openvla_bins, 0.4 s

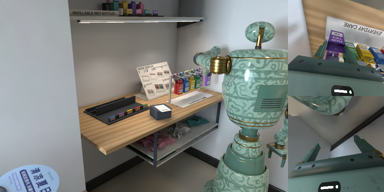R 1007 497 1734, -1 94 33, -27 -32 91, 110. L 571 -192 2006, -13 89 44, -73 21 -65, 54. Base. Camera 1500, 1 -94 -33

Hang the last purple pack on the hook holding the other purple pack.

128 128 128 128 128 128 255 111 132 149 129 128 128 103 128 128 128
